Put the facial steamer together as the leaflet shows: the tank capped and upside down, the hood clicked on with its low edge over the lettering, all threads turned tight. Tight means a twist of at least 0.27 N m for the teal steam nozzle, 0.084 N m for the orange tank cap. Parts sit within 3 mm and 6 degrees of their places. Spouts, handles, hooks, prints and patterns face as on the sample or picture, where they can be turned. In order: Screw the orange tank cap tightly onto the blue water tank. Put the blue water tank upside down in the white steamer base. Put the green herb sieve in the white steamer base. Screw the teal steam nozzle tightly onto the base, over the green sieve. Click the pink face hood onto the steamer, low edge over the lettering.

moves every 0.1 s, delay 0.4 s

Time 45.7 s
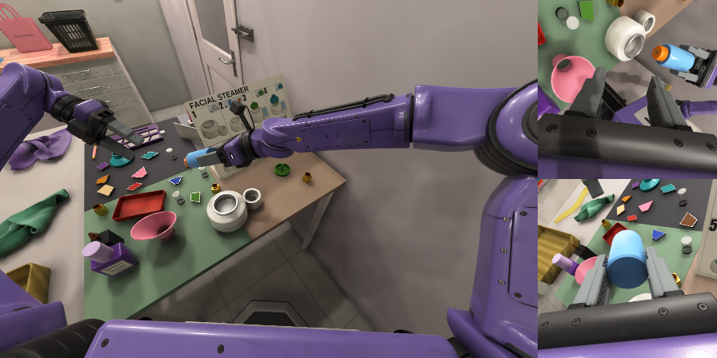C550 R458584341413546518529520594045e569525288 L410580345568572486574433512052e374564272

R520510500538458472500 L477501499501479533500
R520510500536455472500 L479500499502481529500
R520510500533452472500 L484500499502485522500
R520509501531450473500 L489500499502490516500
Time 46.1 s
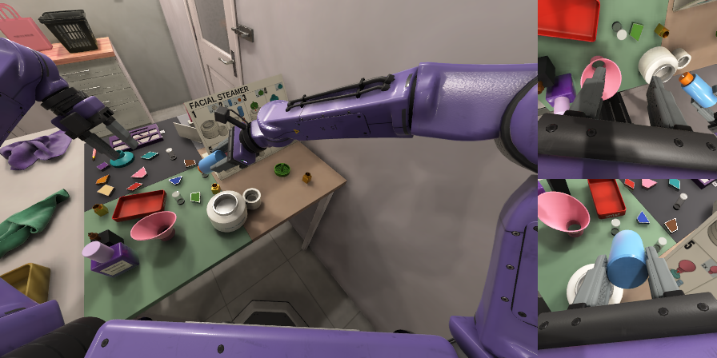C550 R464587341425565515491468594045e561517281 L402581344535593493589469534052e374560270

R520509501528448474500 L494499500501494509500
R521509501525447474500
R521509500522445475500 L499499500
R521510500520443475500
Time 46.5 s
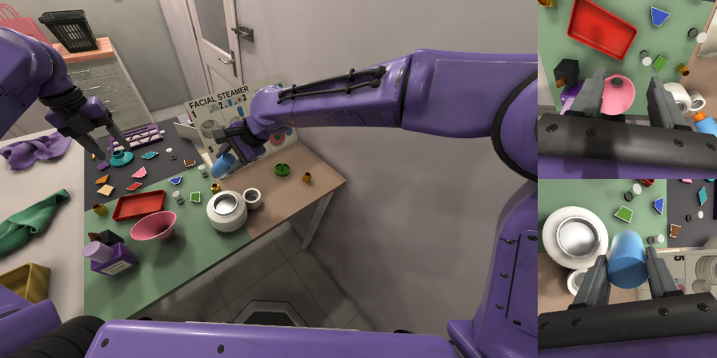C550 R470590341442581511437447558045e556516278 L396581344506600499586495551052e374558269

R520510500516440476500
R519511500513438476500
R518514500509439477500
R515517500505441479500
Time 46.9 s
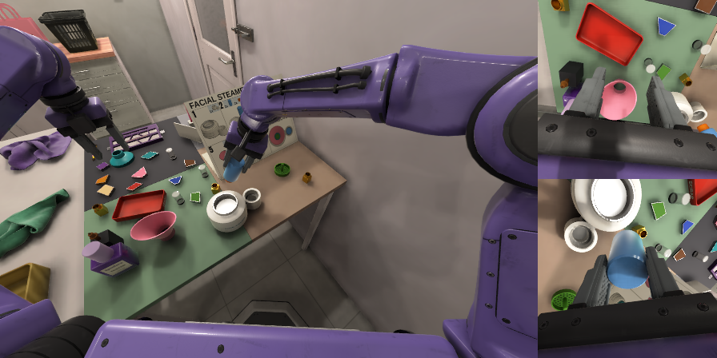C550 R476593341462592506407462497045e553517279 L394581344500600500584500554052e374557269

R511519500503451483500
R507520500501461487500
R504518499500476491500
R502514499500487495500
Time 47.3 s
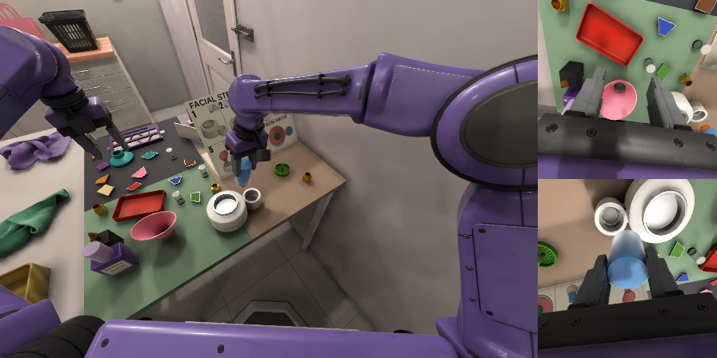C550 R482597341485599502425490434045e550521284 L394581344500600500584500554052e374557269

R501509499
hold
hold
hold
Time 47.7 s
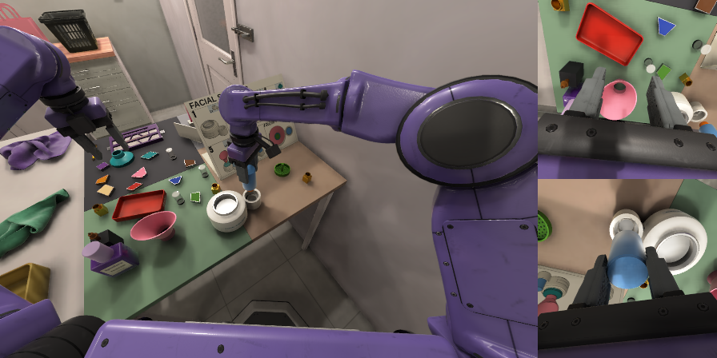C550 R485603341499600500458499409045e547527288 L394581344500600500584500554052e374557268

hold
R500502500
R500505500
R501511500500500501500
R501516500
R501520500
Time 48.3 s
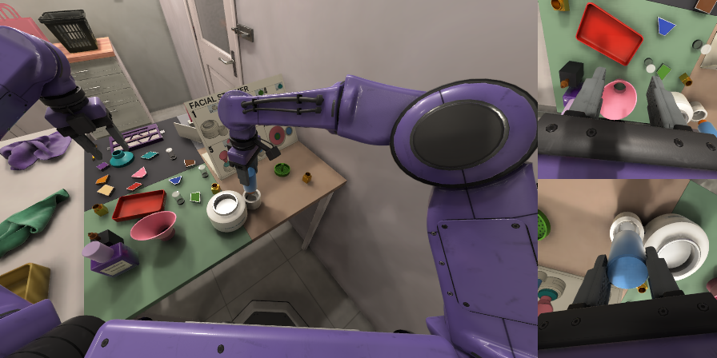C550 R485605341500600500460500408045e546527288 L394581344500600500584500554052e374557269

R501522500501500501500
R500523500
R500522500e502508507
R500519500500500501500e502508507
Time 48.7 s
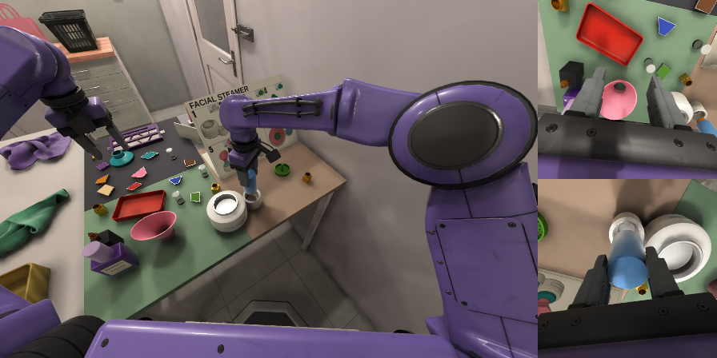C550 R485608341500600500460500408045e546528289 L394581344500600500584500554052e374557269

R500517500
R501515500
R500514500
R500511500
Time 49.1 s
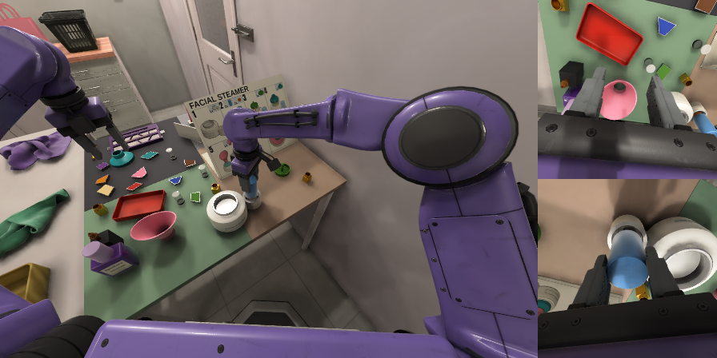C550 R485615341499600501460500408045e546530291 L394581344500600500584500554052e374557269

R500507500
hold
R500502500
hold
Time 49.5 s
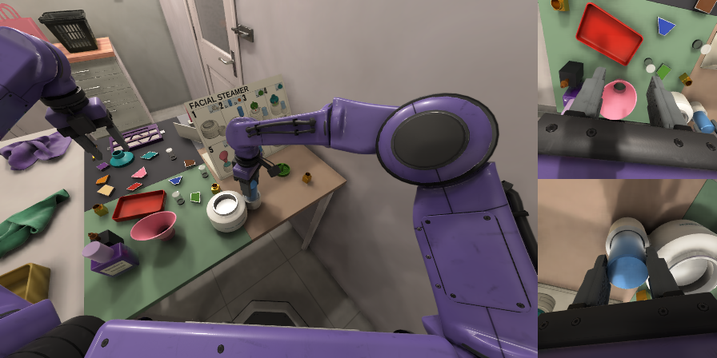C550 R485620341498600500460500408045e546533292 L394581344500600500584500554052e374557269

hold
R500502500500500500513
hold
hold
hold
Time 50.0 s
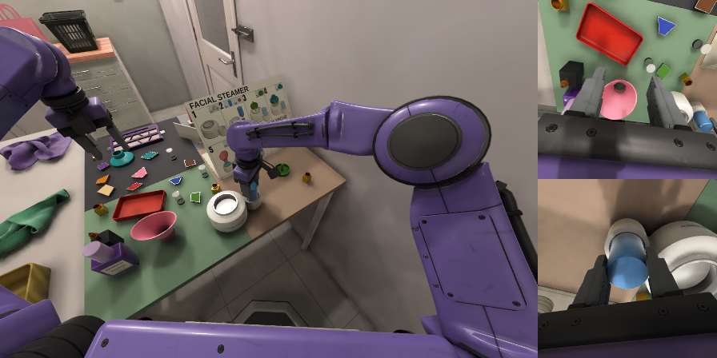C550 R485622342498600500460500408045e546533293 L394581344500600500584500554052e374557269

hold
hold
R501498500
R501494500
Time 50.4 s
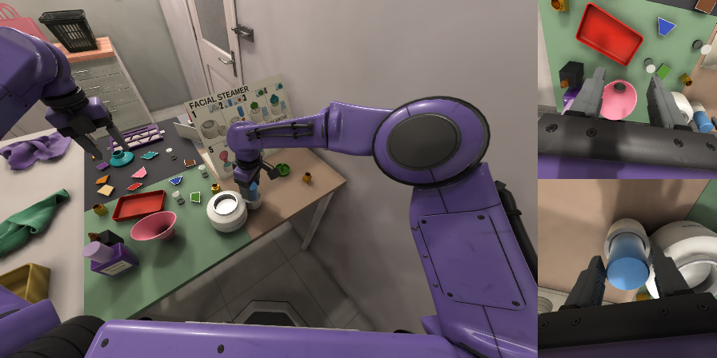C550 R485622341498600500460500408058e546533293 L394581344500600500584500554052e374557268

R501486500
R501476501
R503470505500502500500
R508468511500504500500
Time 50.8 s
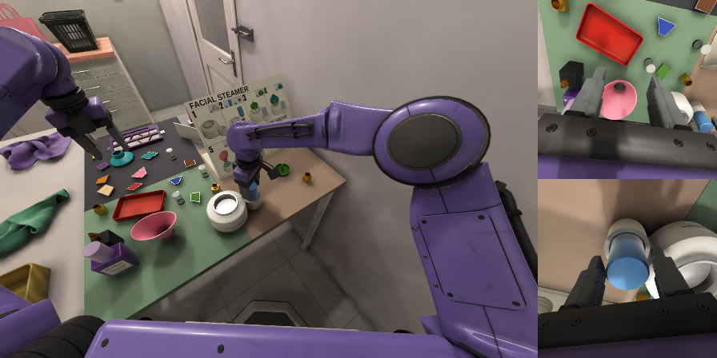C550 R485622341498600500460500408058e546533293 L394581344500600500584500554052e374557269

R515472520500508500500
R522480529500511500500
R527488536499513499473
R531495541499514499500
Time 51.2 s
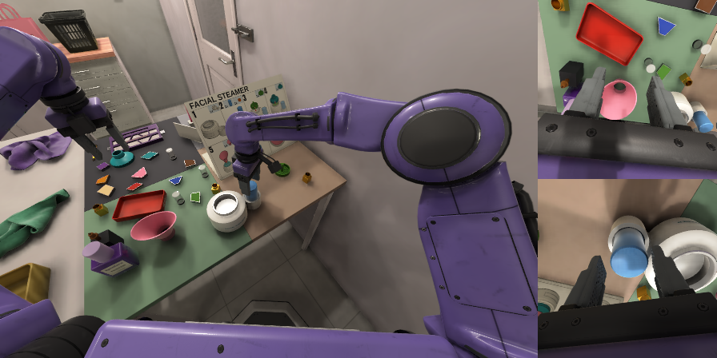C550 R486615342498600501459500409058e547531291 L394581344500600500584500554052e374557269

R533498544499515499500
R534500545500515500500
R534501545500515500500
R533502544501515500500
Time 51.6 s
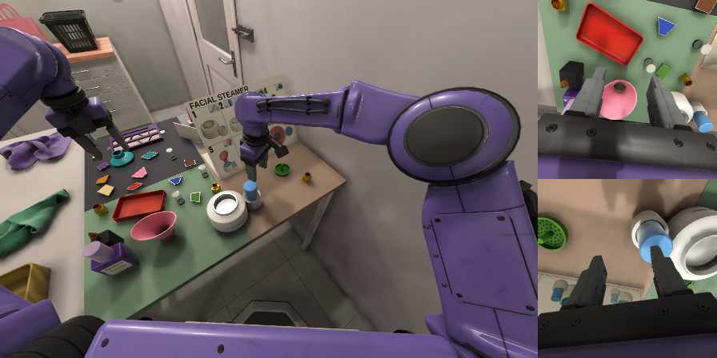C550 R492608351498600500449499414040e549531292 L394581344500600500584500554052e374557269

R532506543500515499500
R529512540500515499500
R525522533500514499500
R519532525501512499500
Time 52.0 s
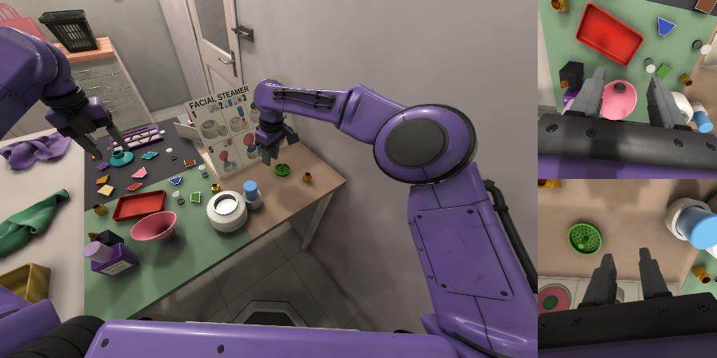C550 R503608365499600500436499423031e550537296 L394581344500600500584500554052e374557269

R513537517501509499500
R507539510501506500500
R503534505
R500526502
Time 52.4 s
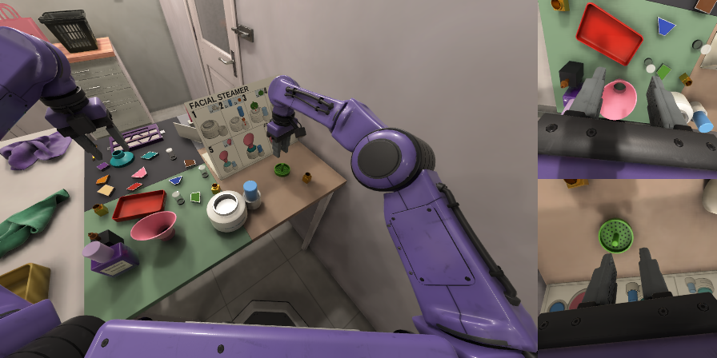C550 R512613377499600499424499435031e548549301 L394581344500600500584500554052e374557268

R500517500
hold
hold
hold
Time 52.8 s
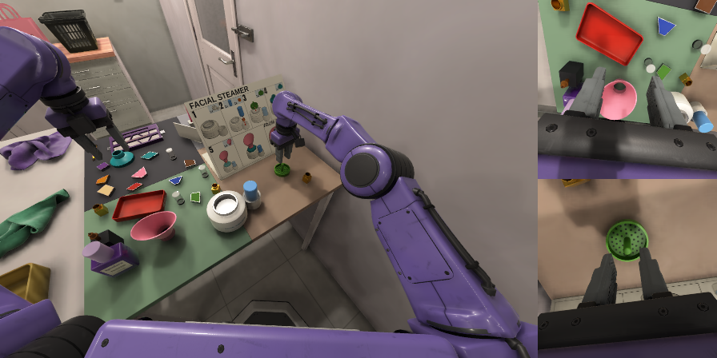C550 R515624381499600500420499440031e547558304 L394581344500600500584500554052e374557268

hold
R500501500
R500504500500501499500
R500509500
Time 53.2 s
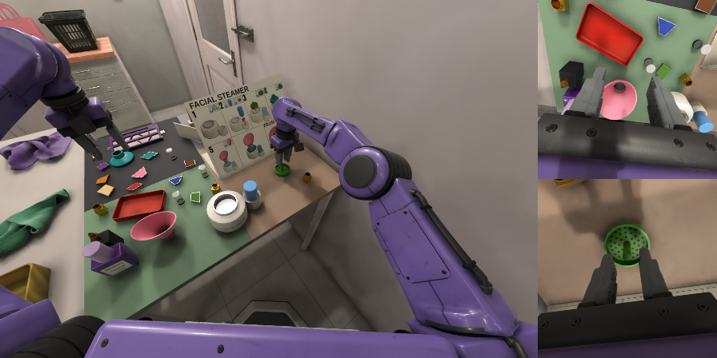C550 R514627381499600500420500440031e547559304 L394581344500600500584500554052e374557269

R500513500
R500516500
R500517500
R500515500
R500512500
hold
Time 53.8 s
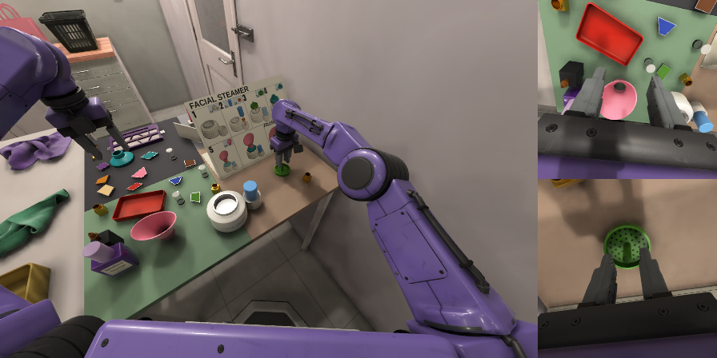C550 R514630381500600500419500441031e546561304 L394581344500600500584500554052e374557269

hold
hold
R501500500500500500477
hold
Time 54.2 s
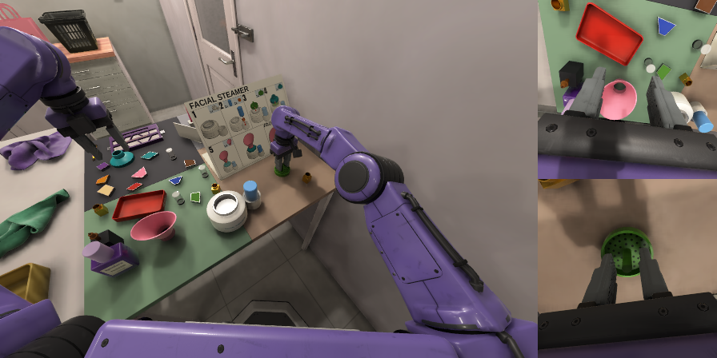C550 R514634381500600500419500441031e546563304 L394581344500600500584500554052e374557269

hold
hold
R500500500
hold
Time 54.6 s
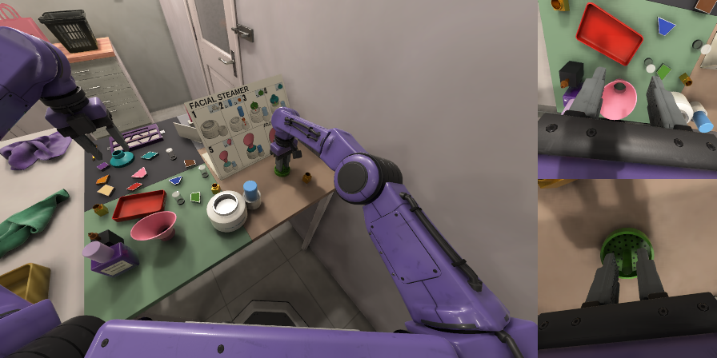C550 R514635381500600500419500441011e546564305 L394581344500600500584500554052e374557269

hold
R500495500
R500489500
R500478500
R500467499500499500500
R500456499500495500500
R499449498500489500500
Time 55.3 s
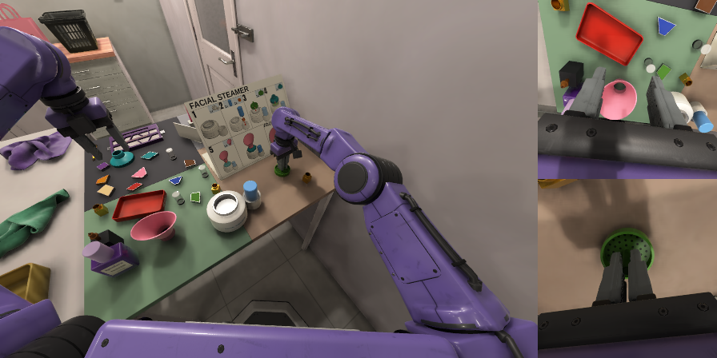C550 R514635381500600500419500441010e546564305 L394581344500600500584500554052e374557269

R496446496500477500500
R493447492500466500500
R487454485500454500500e505474495
R481462479499447500500e507474492
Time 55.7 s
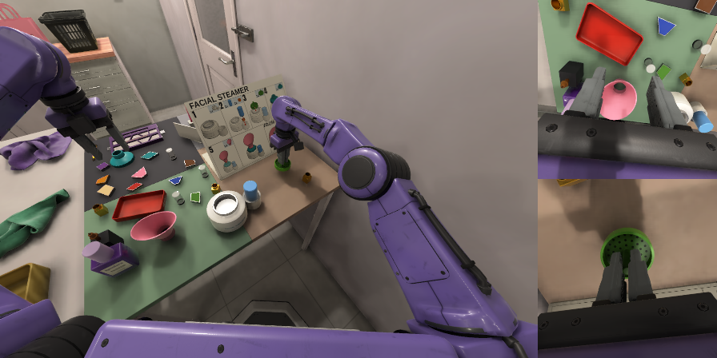C550 R514624381500600500421500439010e546559304 L394581344500600500584500554052e374557269

R474473472499443500500e508474492
R470482467500442500500e508472491
R466490463500441500500e508476491
R465495461500441500500e507480492
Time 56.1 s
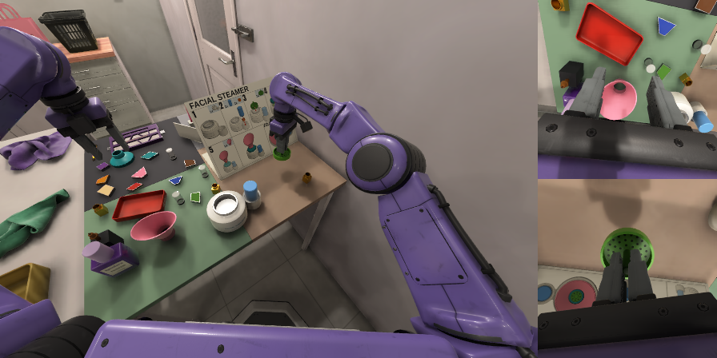C550 R512608378500600500448500414010e547551302 L394581344500600500584500554052e374557269

R464498460500441500500e505486495
R463499460499441500500e503491496
R463500460499441500500e501496498
R463500460499441500500
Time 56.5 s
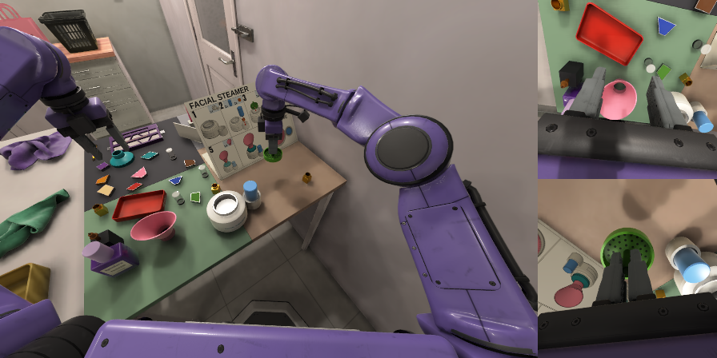C550 R502603368500600500510500400010e549543299 L394581344500600500584500554052e374557269

R463500460500441500500
R463500460500441500500
R464500460500441500500
R464500460499441500500
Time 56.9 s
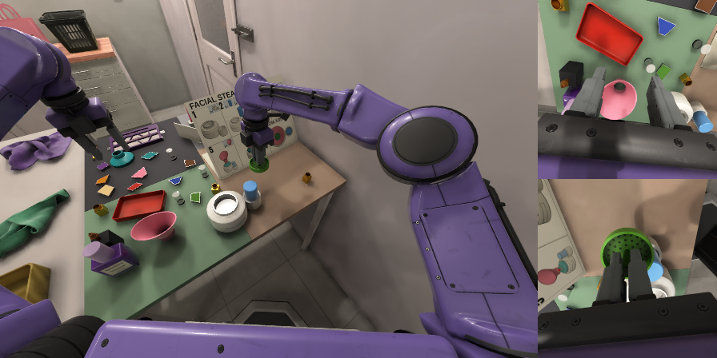C550 R491602355501600500568500427010e550539298 L394581344500600500584500554052e374557269

R464501461499442500500e490511503
R466503463499444500500
R471506468499451500500
R477509475500459501500
